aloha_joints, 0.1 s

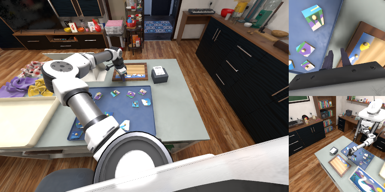R joints -39 106 113 78 68 70 -147, 847 33 71, 2 -2 -100, 91 41 1, 24. Torso joints 627. Base. Camera 243 -15 610, 59 -13 -80, -21 -98 0
[-0.681, 1.851, 1.973, 1.363, 1.188, 1.225, -2.558, 0.22, 0.627, 0.000, 0.000, 0.000]

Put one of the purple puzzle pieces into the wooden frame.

[-0.674, 1.938, 2.009, 1.575, 1.239, 1.265, -2.607, 0.20, 0.627, 0.000, 0.000, 0.000]
